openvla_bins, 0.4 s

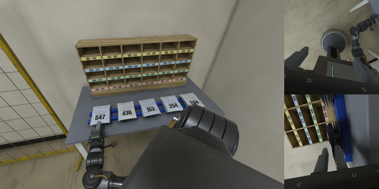R -257 183 704, -19 -62 76, 0 77 63, 17. L -274 118 34, 0 78 63, 55 -53 65, 110. Base. Head -57 39. Camera 1402, 0 -78 -63

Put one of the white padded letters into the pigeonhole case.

128 128 128 128 128 128 5 128 128 128 128 128 128 255 128 128 128 128 128
